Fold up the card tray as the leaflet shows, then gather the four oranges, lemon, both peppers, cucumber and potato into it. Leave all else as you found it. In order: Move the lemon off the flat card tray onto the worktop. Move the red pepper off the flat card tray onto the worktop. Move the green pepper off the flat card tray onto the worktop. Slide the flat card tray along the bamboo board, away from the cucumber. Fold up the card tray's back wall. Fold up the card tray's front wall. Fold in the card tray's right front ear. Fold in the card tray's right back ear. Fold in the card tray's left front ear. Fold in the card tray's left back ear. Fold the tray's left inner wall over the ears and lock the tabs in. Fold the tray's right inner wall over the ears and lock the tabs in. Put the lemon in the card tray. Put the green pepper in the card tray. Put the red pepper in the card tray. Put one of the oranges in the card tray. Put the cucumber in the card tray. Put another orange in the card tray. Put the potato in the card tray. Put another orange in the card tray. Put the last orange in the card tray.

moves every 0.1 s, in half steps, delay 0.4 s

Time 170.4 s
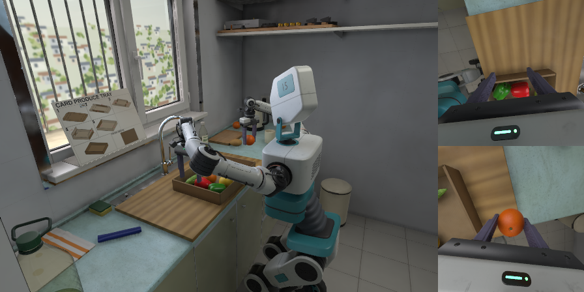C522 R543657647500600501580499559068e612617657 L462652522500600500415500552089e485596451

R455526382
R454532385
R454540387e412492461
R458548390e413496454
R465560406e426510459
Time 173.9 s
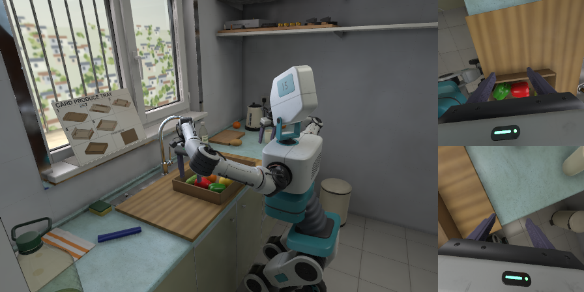C522 R574659661487597522588501547086e646630649 L463652522500600500414500552089e485596451

R524506531
hold
hold
hold
hold
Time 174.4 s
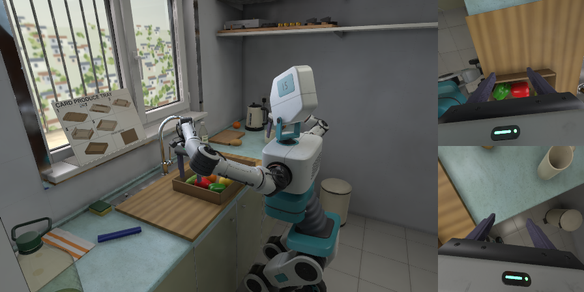C522 R590658681490598518590501544089e654634645 L463652522500600500414500552089e485596451

hold
B500500502
B500500506
B500500513
B500500520
B500500526
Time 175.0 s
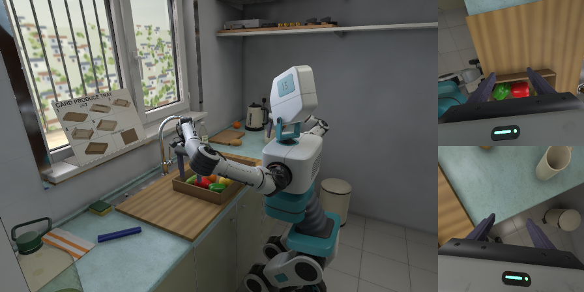C522 R590658681490598519590500544089e654634645 L463652522500600500414500552089e485596451

R498500501 L499500498 B500500532
B500500538
B500500544
R499500498 B500500550
L502500499 B500500556
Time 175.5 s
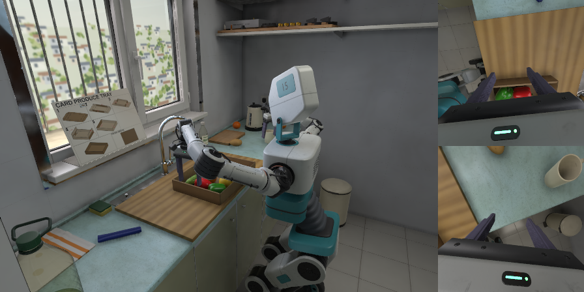C522 R579658681489598518586500551089e647634648 L463652513500600500411500546089e490596445

B500500560
B500500564
R498500501 B500500569
L499500498 B500500573
B500500575
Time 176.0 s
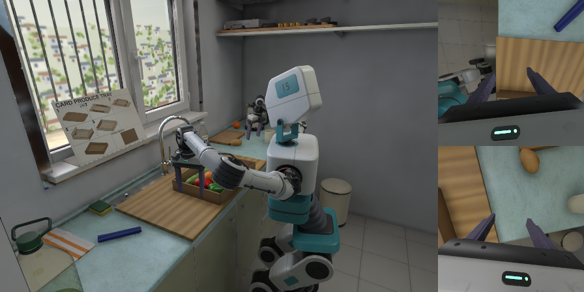C522 R549658676486598516575500566089e624634656 L467652489500600500404500528089e505596429

B500500578
B500500580
B500500582
B500500583
B500500584
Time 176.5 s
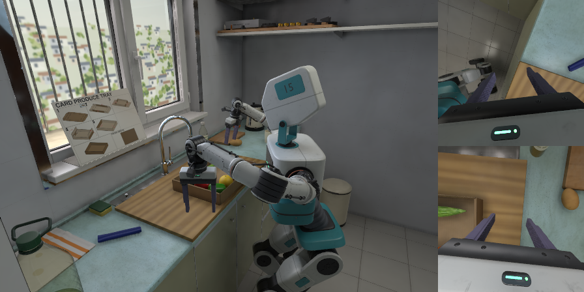C522 R509658659482598511555500584089e587634660 L481652457500600500400500501089e533596409

B500500583
B500500583
B500500582
B500500580
B500500578
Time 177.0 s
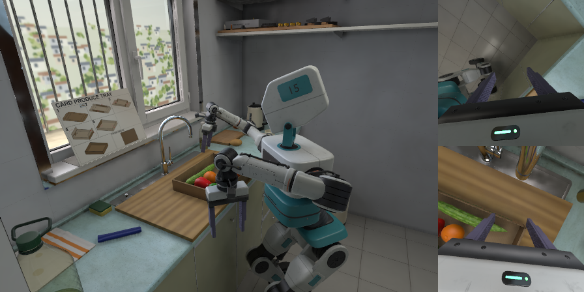C522 R470658626480598505526500597089e544634652 L507652426500600500405500470089e571596397

B500500575
B500500572
B500500569
B500500565
B500500560
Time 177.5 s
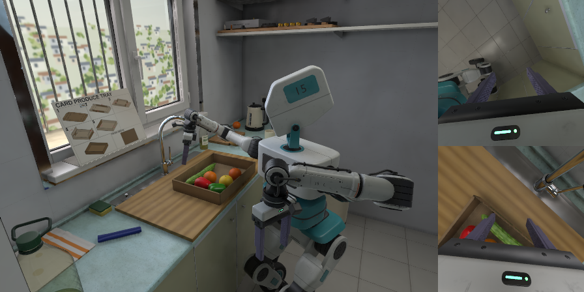C522 R444658585479598499495500600089e506634632 L540652405500600500418500442089e611596397

B500500555
R501500502 B500500550
L498500501 B500500544
B500500538
B500500532
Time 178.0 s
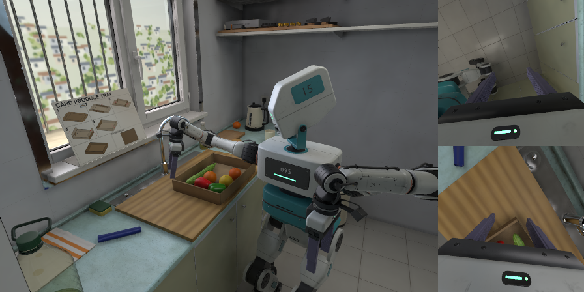C522 R433658547480598494470500595089e481634607 L571652396500600500435500424089e642596407

B500500526
R501500502 B500500519
B500500513
R499500503 L498500501
B497500501
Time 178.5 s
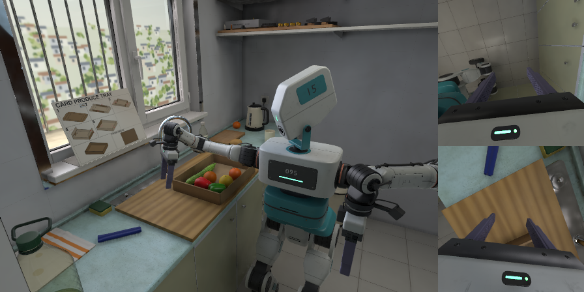C522 R432658523481598491456500590089e469634588 L590652395500600500448500415089e660596416

B491500500
B483500500
B474500500
B466500500
B459500500
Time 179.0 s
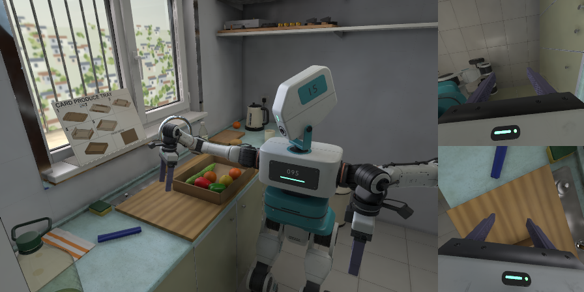C522 R432658519481598490453500588089e467634583 L594652395500600500450500413089e664596420

B453500500
B448500500
B442500500
B438500500
B435500500
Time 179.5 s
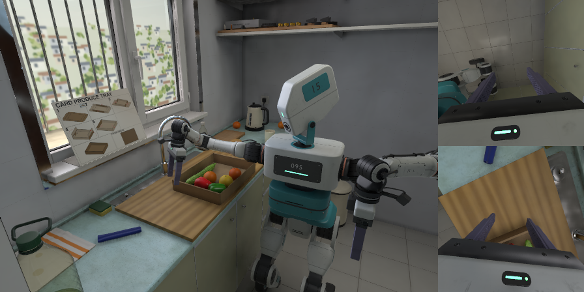C522 R441658534481598490453500588089e474634597 L603652411500600500450500413089e672596433

B432500500
B431500500
B431500500
B431500500
B432500499
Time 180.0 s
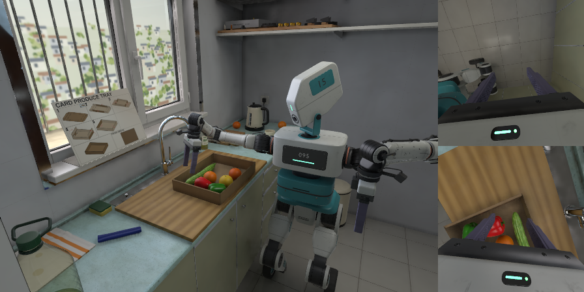C522 R457658564481598490453500588089e490634625 L619652440500600500450500413089e688596461

B435500499
B439500500
B443500500
B448500500
B454500500
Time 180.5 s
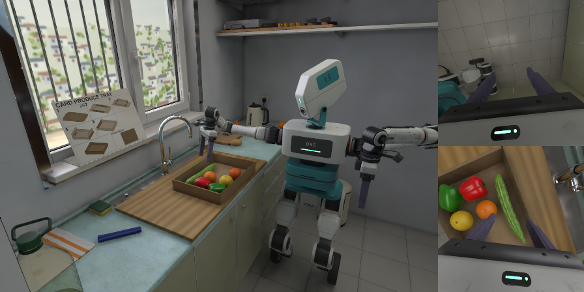C522 R476658597481598490454500589089e509634659 L638652473500600500450500413089e706596495

B461500500
B468500500
B476500500
B484500500
B492500500
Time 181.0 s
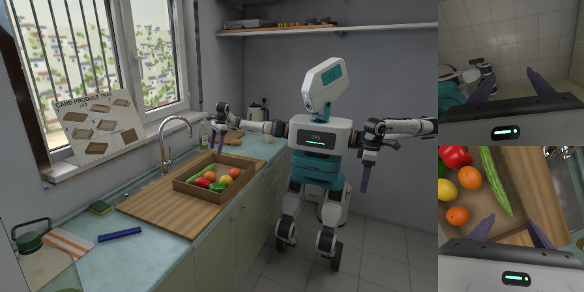C522 R490658622481598490453500589089e524634685 L652652498500600500450500413089e721596521

B497500496
B497500486
B495500472
R500500504 L498498501 B491501458
B488501447
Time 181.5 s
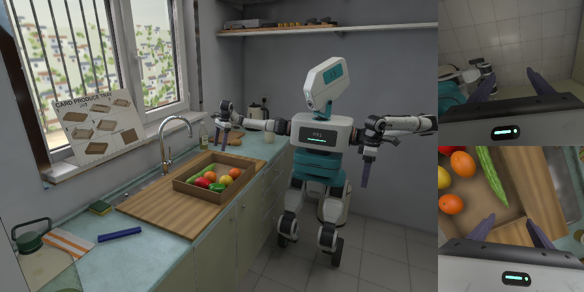C522 R495658631481598490454500589089e530634696 L657652507500600500450500413089e727596531

L498500501 B487501438
R501500502 B486501432
L498500501 B485501428
R501500502500502500500 B485501427
B485501429
